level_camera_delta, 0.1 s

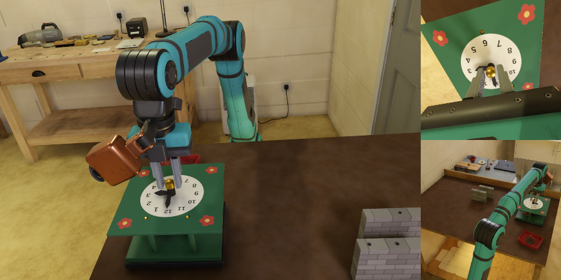R -123 401 527, 0 100 0, 100 0 -6, 25. Base. Camera 1453, -5 51 86, 99 10 0

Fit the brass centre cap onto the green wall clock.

R500495500500500500506 B500500500
